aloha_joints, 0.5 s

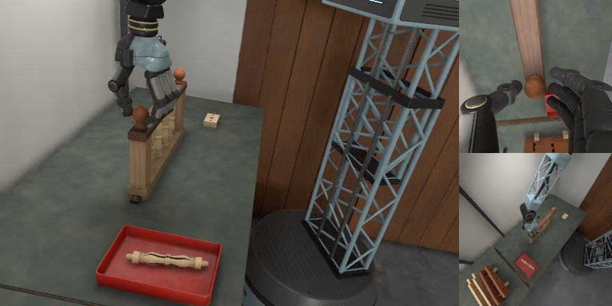R joints -2 59 18 94 -32 31 -107, 737 187 235, 1 0 -100, -84 54 -1, 47, tips 0 -36 176, 30 33 178, 0 34 178, -30 34 178. Torso joints 809. Camera 772 954 571, -28 -83 -49, -96 25 13
[-0.042, 1.038, 0.318, 1.648, -0.560, 0.537, -1.867, 0.31, 0.000, -0.036, 0.176, 0.030, 0.033, 0.178, 0.000, 0.034, 0.178, -0.030, 0.034, 0.178, 0.809]

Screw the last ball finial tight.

[0.043, 1.068, 0.439, 1.646, -0.736, 0.589, -2.298, 0.20, 0.000, -0.027, 0.176, 0.030, 0.024, 0.178, 0.000, 0.024, 0.178, -0.030, 0.023, 0.178, 0.809]
